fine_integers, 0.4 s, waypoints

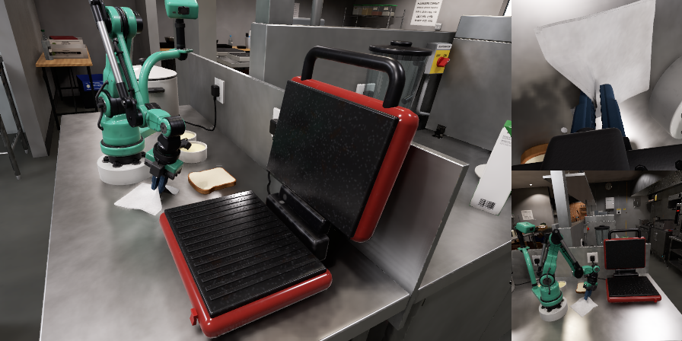R 161 -89 40, -36 10 -93, -93 0 36, 6. Camera 558 -638 421, -24 86 -45, 95 29 5
16145,-8872,3971,20467,-20752,-4869,586

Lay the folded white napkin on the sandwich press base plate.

17366,-9301,12307,22263,-22231,-2098,0
